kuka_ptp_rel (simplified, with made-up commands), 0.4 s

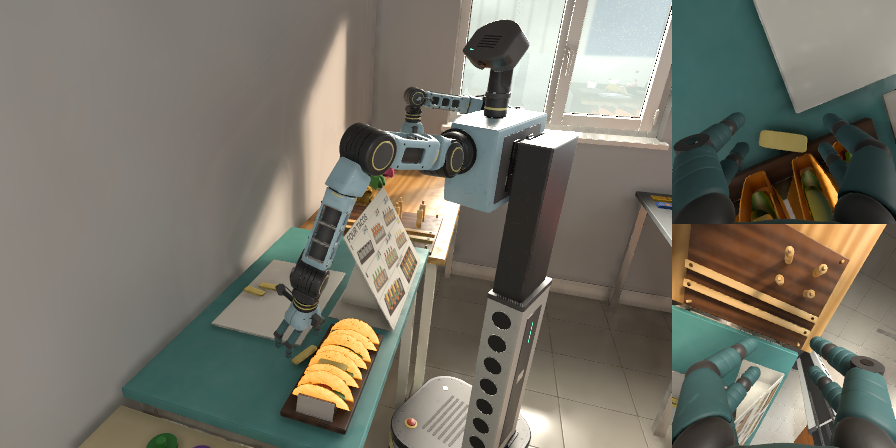R joints 91 52 -81 108 -86 99 8, 454 -198 1148, 0 0 -100, -67 -74 0, 53, tips 19 -35 131, 19 35 131, -19 35 131, -19 -35 131. L joints -6 111 -76 90 27 26 163, 196 616 899, 30 -8 -95, 4 -99 10, 80, tips 19 48 131, 19 -48 131, -19 -48 131, -19 48 131. Torso joints 823. Base. Camera -494 1212 1629, 62 -66 -42, -72 -69 1

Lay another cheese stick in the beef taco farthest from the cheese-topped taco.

R: PTP_REL {A1 0.03, A2 -0.07, A3 0.00, A4 -0.02, A5 0.01, A6 0.03, A7 0.05}
R: GRIP(53.5)
L: PTP_REL {A1 -1.32, A2 -3.82, A3 1.18, A4 -3.10, A5 1.20, A6 -0.55, A7 -1.95}
L: GRIP(80.0)
